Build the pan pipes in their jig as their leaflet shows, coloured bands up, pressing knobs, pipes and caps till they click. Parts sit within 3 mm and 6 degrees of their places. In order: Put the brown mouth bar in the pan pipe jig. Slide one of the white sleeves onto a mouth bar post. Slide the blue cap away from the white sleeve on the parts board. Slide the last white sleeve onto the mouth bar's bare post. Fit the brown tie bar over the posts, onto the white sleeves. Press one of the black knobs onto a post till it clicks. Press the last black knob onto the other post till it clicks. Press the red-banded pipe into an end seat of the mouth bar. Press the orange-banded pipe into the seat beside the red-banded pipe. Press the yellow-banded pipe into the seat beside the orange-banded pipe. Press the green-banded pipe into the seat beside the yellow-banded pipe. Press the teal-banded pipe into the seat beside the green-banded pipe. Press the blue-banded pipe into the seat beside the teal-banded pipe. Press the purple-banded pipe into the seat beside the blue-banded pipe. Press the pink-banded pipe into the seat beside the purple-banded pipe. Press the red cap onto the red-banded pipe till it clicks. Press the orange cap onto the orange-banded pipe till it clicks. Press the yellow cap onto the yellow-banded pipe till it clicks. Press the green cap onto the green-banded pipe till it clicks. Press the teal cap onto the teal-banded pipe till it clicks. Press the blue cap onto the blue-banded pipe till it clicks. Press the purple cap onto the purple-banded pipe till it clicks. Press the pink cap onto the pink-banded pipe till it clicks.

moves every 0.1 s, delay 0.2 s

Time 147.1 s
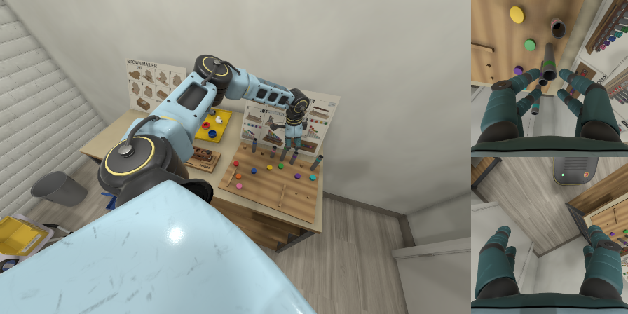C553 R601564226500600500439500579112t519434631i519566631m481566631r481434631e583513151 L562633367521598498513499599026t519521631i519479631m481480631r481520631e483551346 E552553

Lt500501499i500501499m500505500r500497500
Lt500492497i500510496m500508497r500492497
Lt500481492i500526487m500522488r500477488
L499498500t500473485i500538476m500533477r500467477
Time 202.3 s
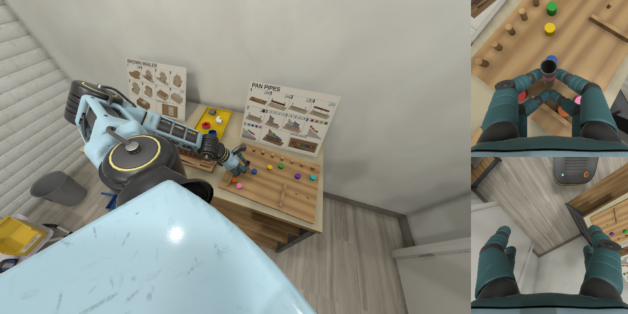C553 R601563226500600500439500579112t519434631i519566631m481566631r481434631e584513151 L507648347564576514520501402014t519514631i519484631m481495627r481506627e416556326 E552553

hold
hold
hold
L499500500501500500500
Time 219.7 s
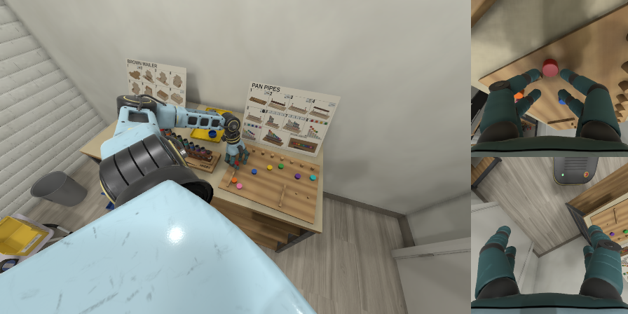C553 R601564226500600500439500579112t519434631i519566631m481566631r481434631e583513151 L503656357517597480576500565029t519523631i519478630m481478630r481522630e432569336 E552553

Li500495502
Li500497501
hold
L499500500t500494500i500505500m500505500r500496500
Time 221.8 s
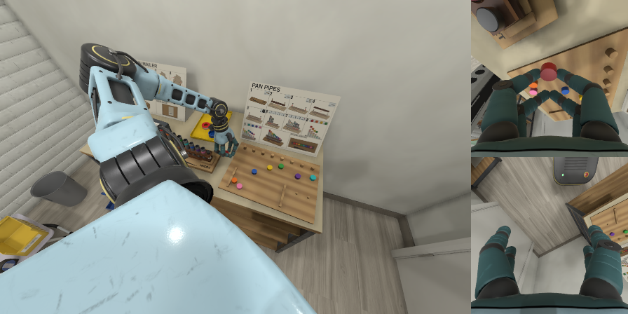C553 R601564226500600500439500579112t519434631i519566631m481566631r481434631e583513151 L486636362519597483568500573020t519516631i519481631m481494627r481507627e428532333 E552553

L434464518499483500500
L433466518499484500500
L432469518499485500500
L431471518500486500500
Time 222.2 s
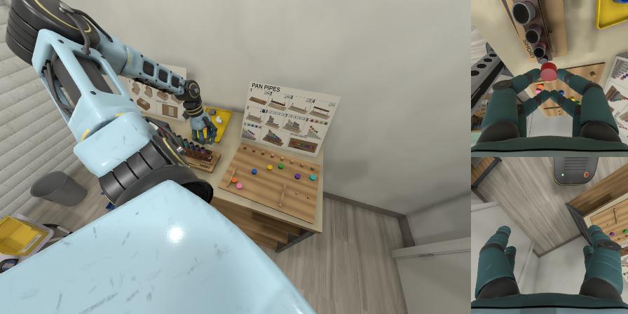C553 R601564226500600500439500579112t519434631i519566631m481566631r481434631e584513151 L467624368522597487554499584020t519516631i519481631m481494627r481507627e425521325 E552553

L431474518500487500500
L433479517500491501500
L437484516500494501500
L450491512
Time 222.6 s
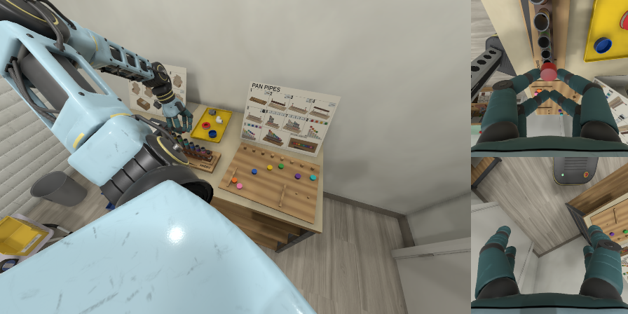C553 R601564226500600500439500579112t519434631i519566631m481566631r481434631e584513151 L440613375525596491537499593020t519516631i519481631m481494627r481507627e420518317 E552553

L465496509
L481499504
hold
hold
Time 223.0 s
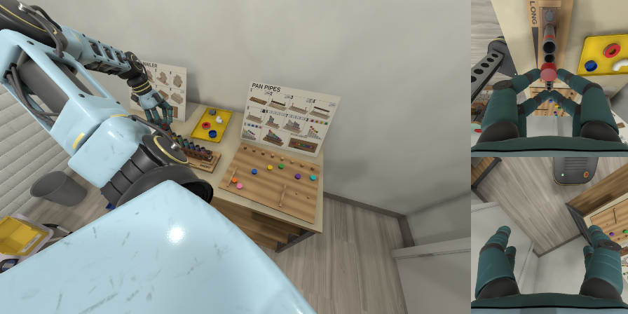C553 R601564226500600500439500579112t519434631i519566631m481566631r481434631e584513151 L425610380525596491533500594020t519516631i519481631m481494627r481507627e418521317 E552553

L499499499
hold
hold
L494502501t500487495i500522491m500507496r500493497
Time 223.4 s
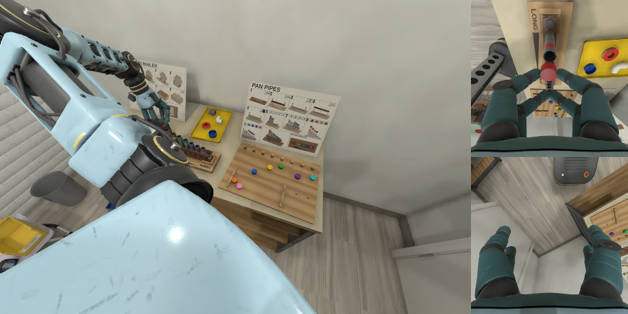C553 R601564226500600500439500579112t519434631i519566631m481566631r481434631e584513151 L422610380525597491533500594020t519516631i519481631m481494627r481507627e418521318 E552553

L489504504t500478490i500535481m500519488r500480488
L489506504t500471484i500544470m500529478r500471479
L494508502t500470483i500544469
L498508499i500544469m500529478r500472478
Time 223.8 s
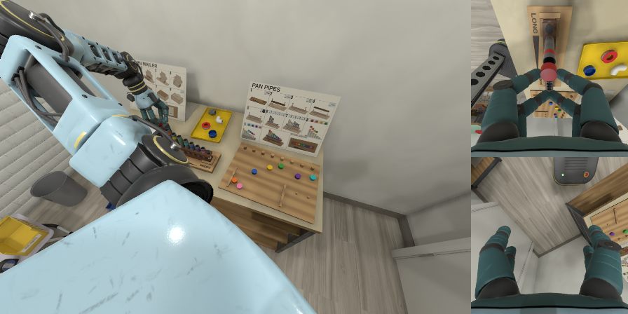C553 R601564226500600500439500579112t519434631i519566631m481566631r481434631e584513151 L420611382525597491533500594018t519516630i519482631m481495626r481505626e418524319 E552553

L500509498r500472479
L500510498
L500511499
L500512499
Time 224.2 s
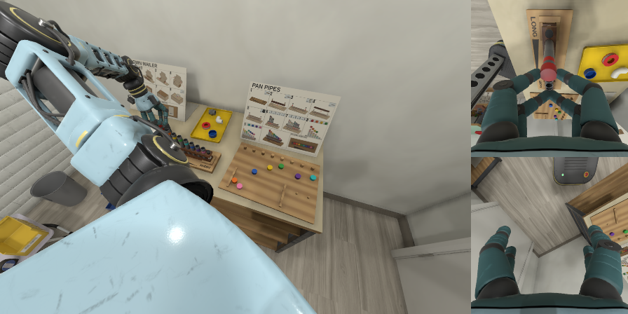C553 R601564226500600500439500579112t519434631i519566631m481566631r481434631e584513151 L419614382525597491534500594018t519515630i519481631m481496626r481505626e418525320 E552553

L501512498
hold
L501510499
hold
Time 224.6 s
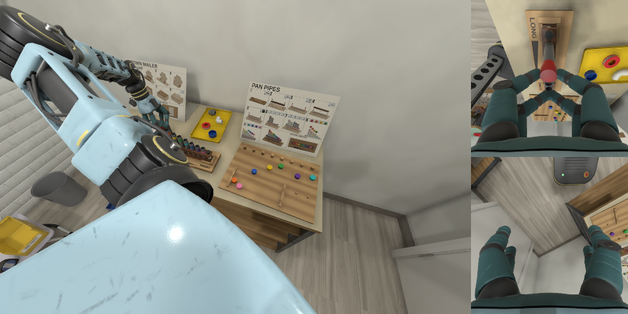C553 R601564226500600500439500579112t519434631i519566631m481566631r481434631e583513152 L419617382524597492533499594017t519515630i519482631m481496626r481505626e417526322 E552553

hold
hold
L499505499t500477489i500535480m500522485r500478485
L499502499t500492497i500513496m500508496r500492496
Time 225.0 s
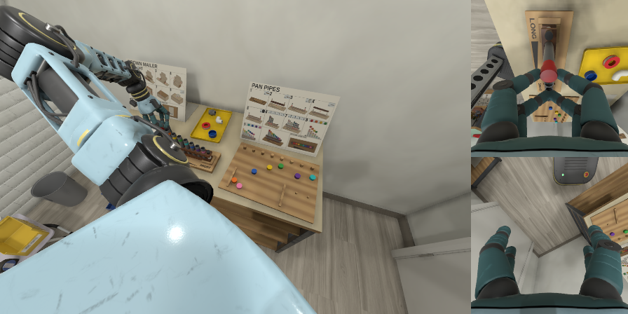C553 R601564226500600500439500579112t519434631i519566631m481566631r481434631e583513152 L419617383523597492533499594017t519516630i519482631m481496626r481505626e417526322 E552553

L499500500t500501500i500499500m500499500r500501500
L499499500t500503500i500497500m500497500r500503500
L499498499t500504500i500495500m500495500r500505500
L500496499t500511500i500490500m500485502r500515502
L500489498t500511500m500483503r500516503
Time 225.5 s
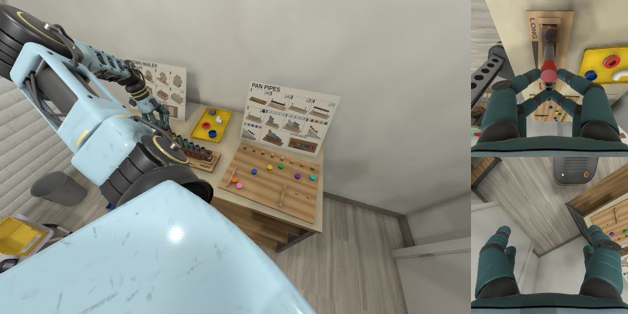C553 R601564226500600500439500579112t519434631i519566631m481566631r481434631e584513151 L419617382524597492533500594023t519519630i519479631m481493627r481508627e418526321 E552553

L502483497t500506500i500496500m500485503r500515503
L510484493t500501501m500490502r500509502
L521490487r500505502
L536501479499500498500m500497501r500503501
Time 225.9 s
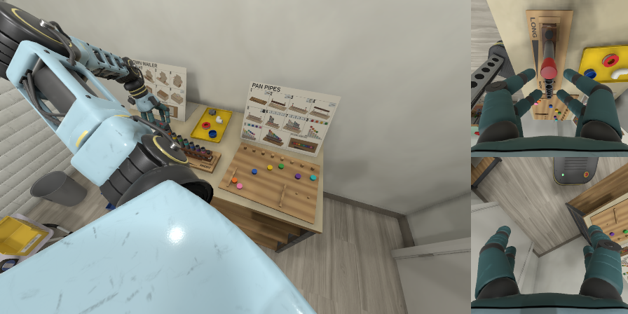C553 R601564226500600500439500579112t519434631i519566631m481566631r481434631e584513151 L419613382524597492533500594041t519528630i519471631m481477630r481523630e418523319 E552553

L548511471499500497500
L557518466499500496500
L561522464498500496500
L562524463498500495500
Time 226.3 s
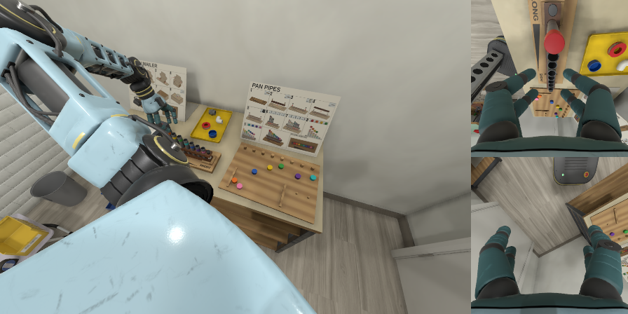C553 R601564226500600500439500579112t519434631i519566631m481566631r481434631e584513151 L430614376525596491533500594039t519528631i519472631m481473631r481527631e418519316 E552553

L563526463498500495500
L562528463498500494500
L561529464498500494500
L561530464498500494500
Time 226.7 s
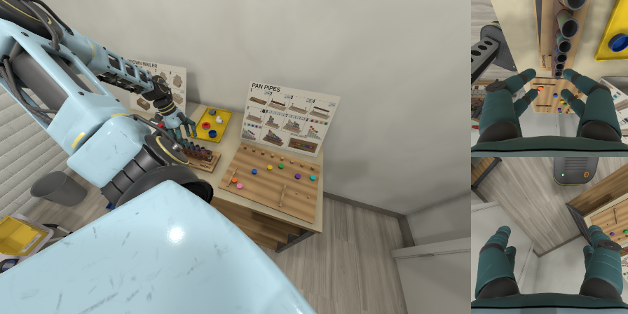C553 R601564226500600500439500579112t519434631i519566631m481566631r481434631e584513152 L455623362530595489533500594039t519528631i519472631m481473631r481527631e421517318 E552553

L560531464498500495500
L560532464499500495500
L559533465499500495500
L556533467e528528534
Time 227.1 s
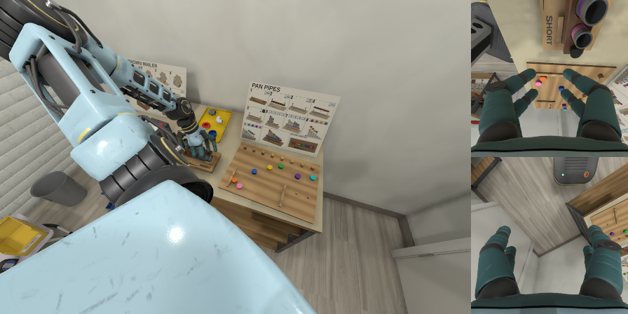C553 R601564226500600500439500579112t519434631i519566631m481566631r481434631e584513151 L473633351535593487534501594039t519528631i519472631m481473631r481527631e424520324 E552553

L552532470e534528534
L541526476500499498500e532523527
L529518482e529515520
L516510489e518508511
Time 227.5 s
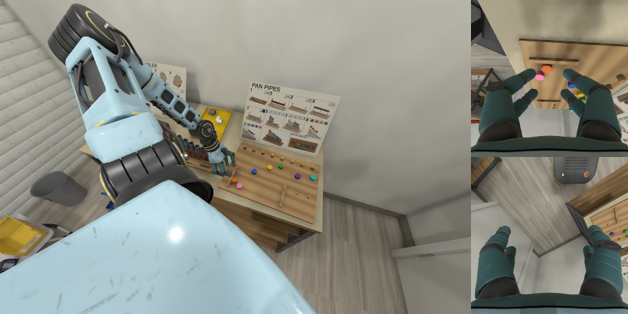C553 R601563226500600500439500579112t519434631i519566631m481566631r481434631e583513151 L493644340538591486534500594039t519528631i519472631m481473631r481527631e434529336 E552553

Le509504505
hold
L500500499
hold
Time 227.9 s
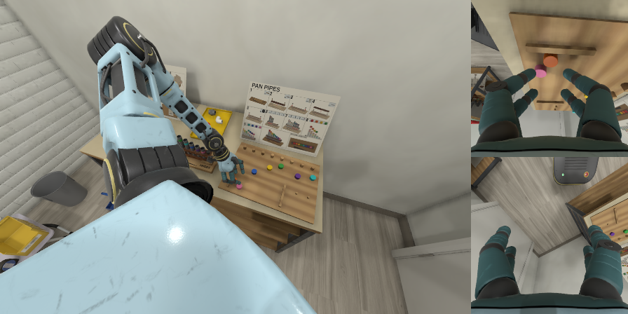C553 R601564226500600500439500579112t519434631i519566631m481566631r481434631e583513151 L501649335539591486533500594039t519528631i519472631m481473631r481527631e441533341 E552553

hold
L500510500t500497500i500504500m500503500r500497500
L500519500500500499500t500494498i500509498m500509498r500491498
L500521500t500497500i500503500m500503500r500497500
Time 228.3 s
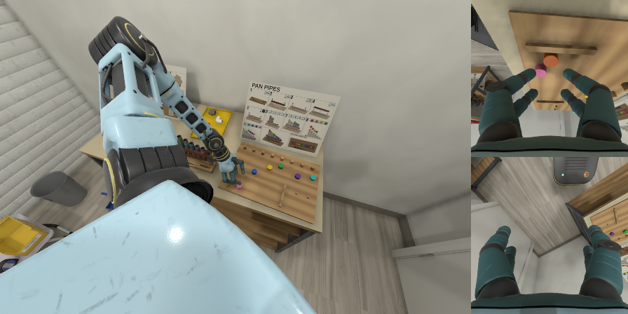C553 R601564226500600500439500579112t519434631i519566631m481566631r481434631e583513151 L501650335540591486533500594039t519527631i519472631m481473631r481527631e442534341 E552553

L500515500t500493498i500510497m500510497r500489497
L500508500t500501501i500498501m500498501r500502501
hold
hold
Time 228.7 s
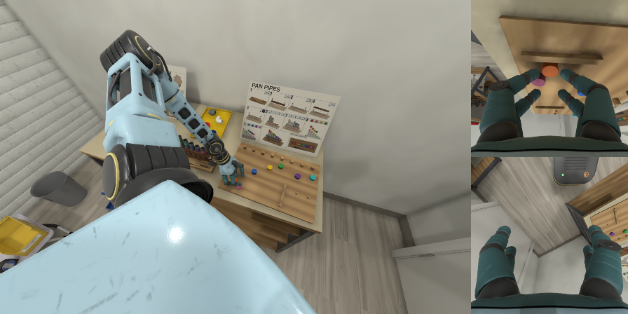C553 R601564226500600500439500579112t519434631i519566631m481566631r481434631e583513151 L501656335540590486533500594029t519523630i519478630m481479630r481521630e443539343 E552553

hold
L500500499t500495500i500504500m500504500r500495500
Lr500495500
Lt500495500i500505500m500505500r500495500
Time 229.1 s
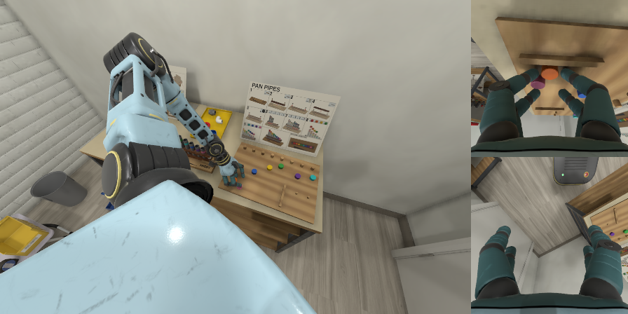C553 R601564226500600500439500579112t519434631i519566631m481566631r481434631e583513151 L501657336540590486533500594032t519524631i519476631m481477631r481523631e443539343 E552553

L500500499t500495500i500504500m500505500r500495500
Lt500499500i500499500m500504500
Lt500497499i500505499m500504499r500496499
L500498499t500494498i500510497m500507497r500492497
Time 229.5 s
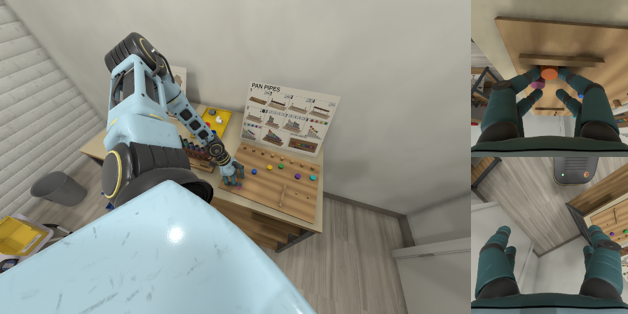C553 R601564226500600500439500579112t519434631i519566631m481566631r481434631e583513151 L502657335540590486533500594023t519519631i519480631m481482631r481517631e444539343 E552553

L499495500t500491497i500515495m500511496r500489495
L499486501m500509496
L497477505t500490497i500515495m500508497r500492497
L492469517t500489496i500516494
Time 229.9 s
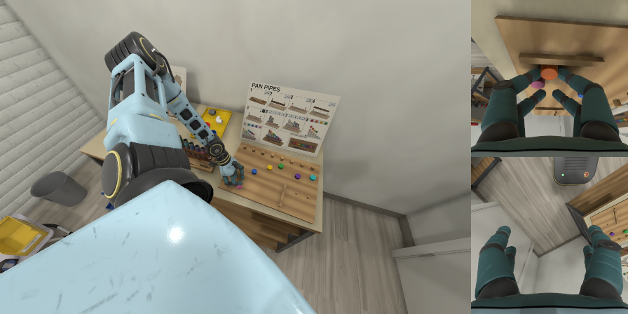C553 R601564226500600500439500579112t519434631i519566631m481566631r481434631e583513151 L502656335540590486533500594020t519518631i519481631m481488629r481511629e444539343 E552553

L487464529
L480461540
L471459547
L462460550
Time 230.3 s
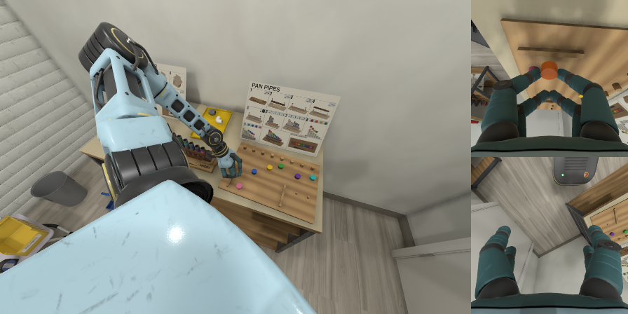C553 R601564226500600500439500579112t519434631i519566631m481566631r481434631e583513151 L498645343540591487533499594019t519517631i519481631m481493627r481506627e432532336 E552553

L454461548
L447463544
L440465538
L435468532
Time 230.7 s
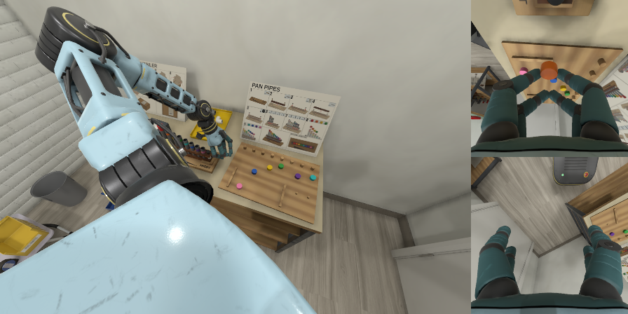C553 R601564226500600500439500579112t519434631i519566631m481566631r481434631e583513151 L485631360540590486533500594019t519517631i519481631m481493627r481506627e425526328 E552553

L431470526
L428473521
L426476516
L426481512
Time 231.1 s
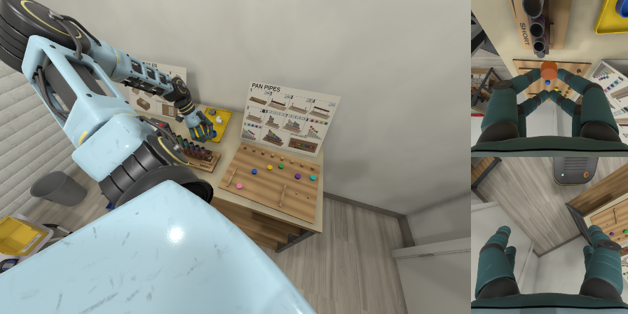C553 R601564226500600500439500579112t519434631i519566631m481566631r481434631e584513151 L466622370541590486533500594019t519517631i519481631m481493627r481506627e421523323 E552553

L428485509
L440490508
L455495507
L474499505
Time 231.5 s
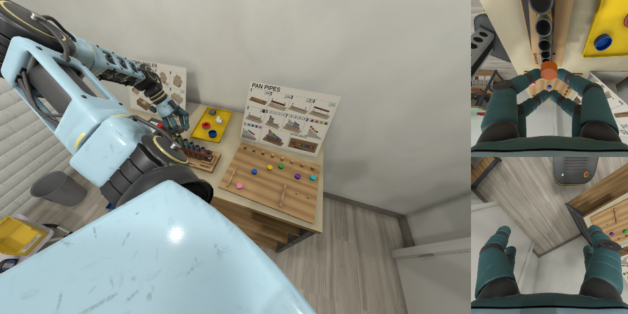C553 R601564226500600500439500579112t519434631i519566631m481566631r481434631e584513151 L441615376541590486533499594019t519517631i519481631m481493627r481506627e418523319 E552553

hold
L496499500
hold
hold
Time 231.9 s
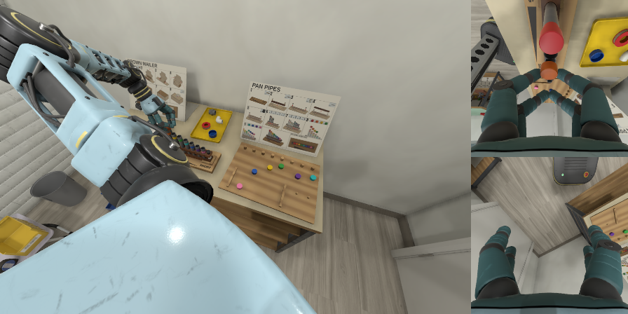C553 R601564226500600500439500579112t519434631i519566631m481566631r481434631e584513151 L429614378541590486533500594019t519517631i519481631m481493627r481506627e417526320 E552553

L494501502
L490503505
L490506504
L495507501
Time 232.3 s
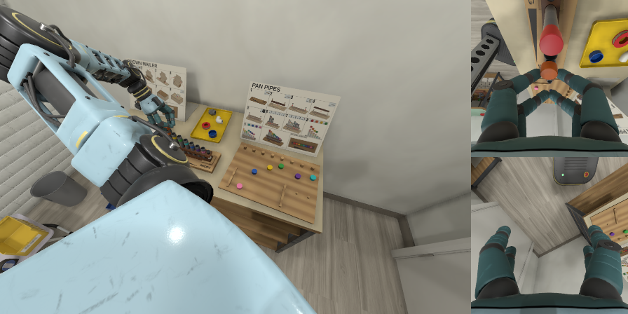C553 R601564226500600500439500579112t519434631i519566631m481566631r481434631e584513151 L428614379540590486533500594019t519517631i519481631m481493627r481506627e417527321 E552553

L499508499
L500508499
L500508499
L499508499
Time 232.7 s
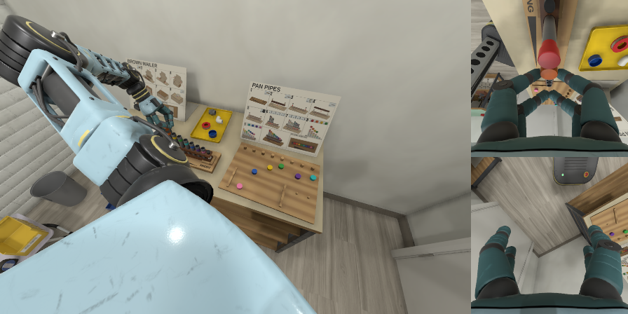C553 R601563226500600500439500579112t519434631i519566631m481566631r481434631e584513151 L426617379541590486533500594019t519517631i519481631m481493627r481506627e417529322 E552553

hold
hold
Lt500491497
hold
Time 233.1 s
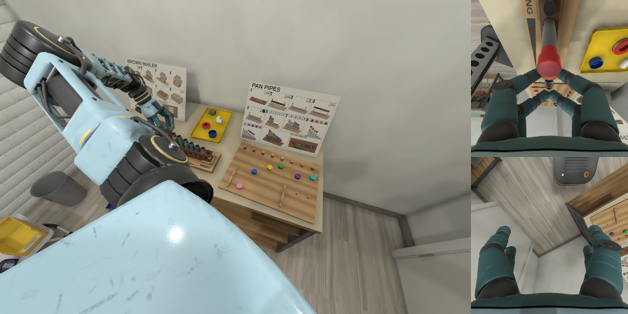C553 R601564226500600500439500579112t519434631i519566631m481566631r481434631e584513151 L426620379541590486533500594019t519517631i519481631m481493627r481506627e417531323 E552553

hold
L500500499t500495498i500508497m500502499r500498499
Lt500499500i500499500m500499500r500499500
Lt500502500i500498500m500498500r500502500
Lt500504500i500496500m500496500r500505500
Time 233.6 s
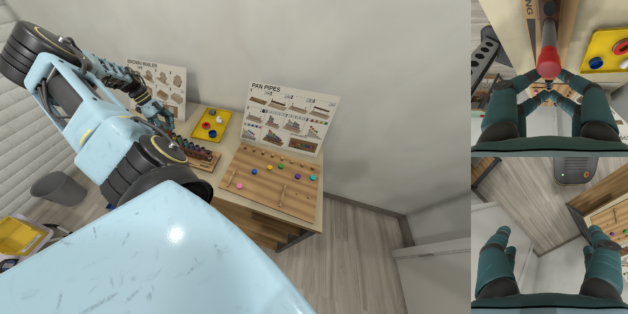C553 R601564226500600500439500579112t519434631i519566631m481566631r481434631e584513151 L426620380540590486533500594020t519517631i519481631m481493627r481506627e417531323 E552553

Lt500507500i500494500m500490502r500512502
Lt500506500i500494500m500488503r500513503
Lt500503500i500499500m500489503r500512503
Lm500492502r500508502
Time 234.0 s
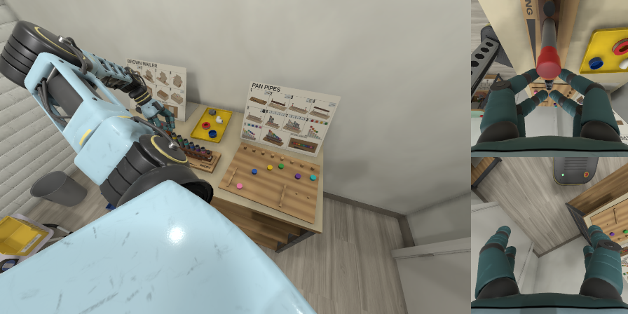C553 R601564226500600500439500579112t519434631i519566631m481566631r481434631e584513151 L426620380540590486533500594028t519521631i519477631m481489628r481510628e417531323 E552553

L500499499500498500500r500505501
L499499499500494500500r500503501
L498498499500491500500m500498500
L498498499500490500500
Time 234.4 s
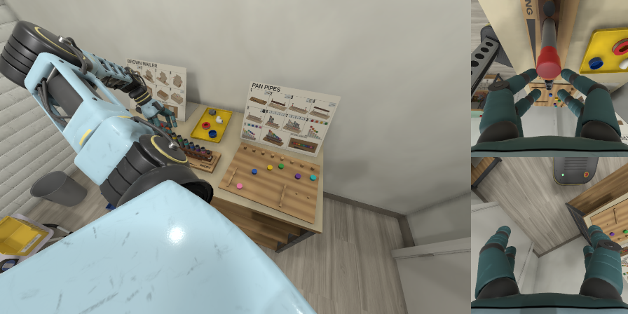C553 R601564226500600500439500579112t519434631i519566631m481566631r481434631e584513151 L426620380540590486533500595033t519524631i519476631m481478631r481522631e417531323 E552553

L498498499500492500500r500501500
hold
L500499499500498500500
L500499499
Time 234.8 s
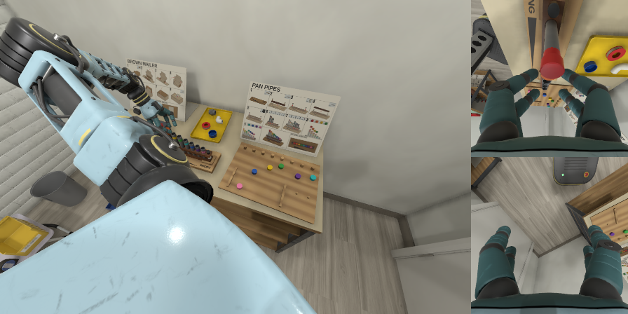C553 R601564226500600500439500579112t519434631i519566631m481566631r481434631e584513151 L425620380542590490522500597032t519524631i519476631m481476631r481523631e417530322 E552553

hold
hold
Lt500489500i500512500m500511500r500488500
L500499498
Lt500489500i500511500m500511500r500489500
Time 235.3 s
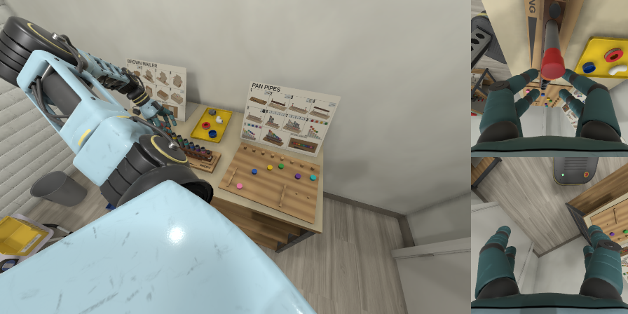C553 R601564226500600500439500579112t519434631i519566631m481566631r481434631e584513151 L425619380542590491521500598032t519524631i519476631m481476631r481524631e417529321 E552553

Lt500494497i500512495m500510496r500490495
Lt500482490i500530483m500524486r500476485
Lt500473484i500541471m500533476r500467475
Lt500472484i500541472
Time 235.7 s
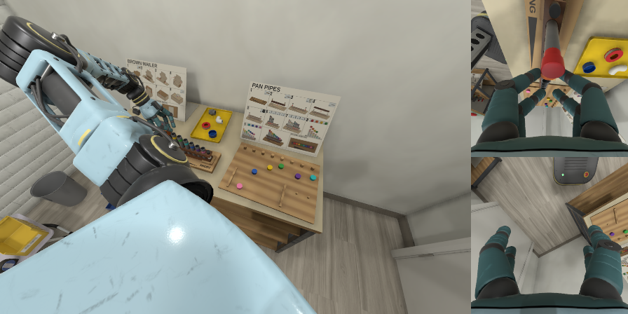C553 R601564226500600500439500579112t519434631i519566631m481566631r481434631e584513151 L425619380542590491521500598020t519518631i519482632m481489629r481510629e417529321 E552553

Lt500471483i500542469m500528478r500472478
Lr500473479
Lt500472484
L500501499
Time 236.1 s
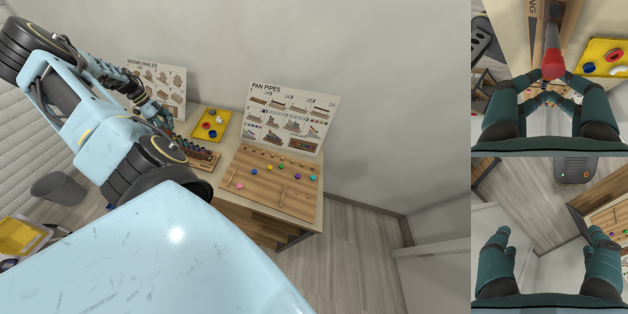C553 R601564226500600500439500579112t519434631i519566631m481566631r481434631e584513151 L425619380542590491521500598018t519517630i519483631m481495626r481504625e417529321 E552553

L500504499
L501507499
L501510498
L501512498
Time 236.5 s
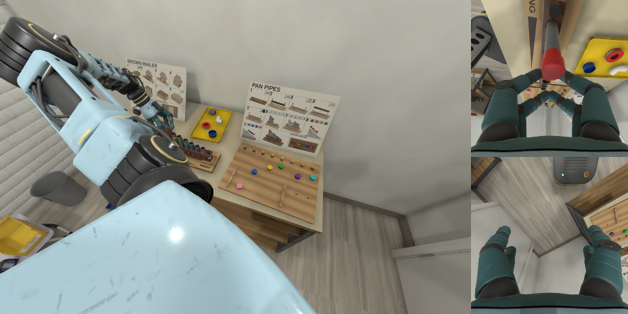C553 R601564226500600500439500579112t519434631i519566631m481566631r481434631e584513151 L425620380542590491521500598018t519517629i519483631m481495626r481504625e417530322 E552553

L501511499
hold
hold
L500504499t500478489i500533480m500522485r500479485
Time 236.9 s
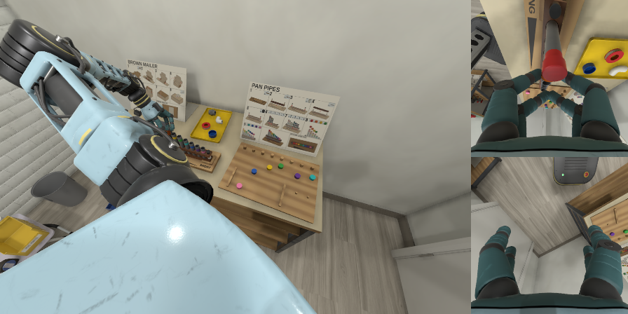C553 R601564226500600500439500579112t519434631i519566631m481566631r481434631e583513152 L425621381541591492520499598017t519518629i519484630m481495626r481504625e416530323 E552553

L499500500t500492497i500512495m500508496r500492496
L499498500t500501500i500499500m500499500r500501500
L499497500t500503500i500497500m500497500r500503500
L499496499t500505500i500496500m500495500r500505500
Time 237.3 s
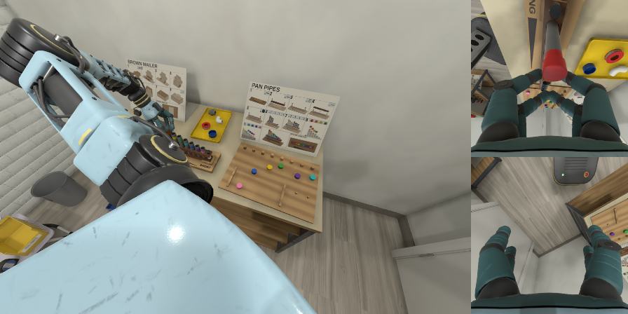C553 R601564226500600500439500579112t519434631i519566631m481566631r481434631e583513152 L425621380541591492520500598019t519518629i519484630m481494626r481505626e417530322 E552553

L500494499t500510501i500492501m500486503r500515503
L501487498t500508502i500491501m500484504r500517504
L504480497t500503502i500494501m500485504r500515504
L516479494500501500500t500500501r500510502
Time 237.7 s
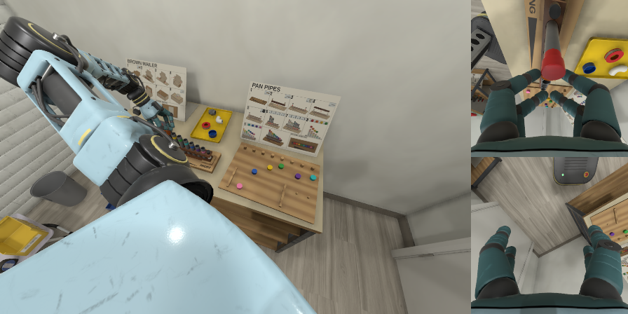C553 R601563226500600500439500579112t519434631i519566631m481566631r481434631e584513151 L425619380542590491521500598033t519526630i519477630m481486628r481514627e417529321 E552553

L531484491500503501500m500495501r500506501
L550496486501507501500m500497500r500503501
L565506483501510502500m500498500r500502501
L574515481501514502500
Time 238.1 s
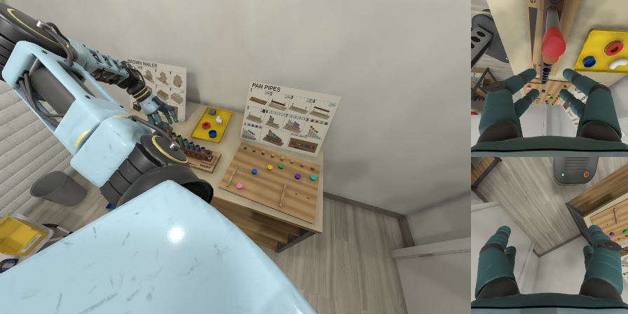C553 R601563226500600500439500579112t519434631i519566631m481566631r481434631e584513151 L430613379541591491522500598038t519527631i519473631m481475631r481525630e417524319 E552553

L577520480501517503500
L577523480501519503500
L576525480502520503500
L575525480502521503500
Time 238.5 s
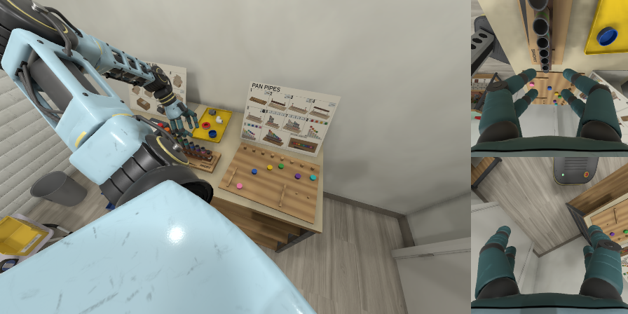C553 R601564226500600500439500579112t519434631i519566631m481566631r481434631e584513152 L454618373536592486536500593038t519527631i519473631m481473631r481527631e421521321 E552553

L575526480503521503500
L576527480503521502500e516549531
L576528480503521502500e510576527
Re500500499 L570527482503519501500e505612515
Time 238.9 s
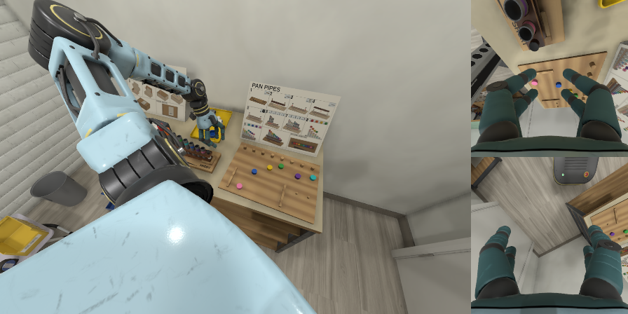C553 R601564226500600500439500579112t519434631i519566631m481566631r481434631e584513151 L481627366526594479559501581038t519527631i519473631m481473631r481528631e428527331 E552553

L564525486504515501500e516624503
L566525486505513501500e538614497
L572527483505513502500
L576526480504512502500
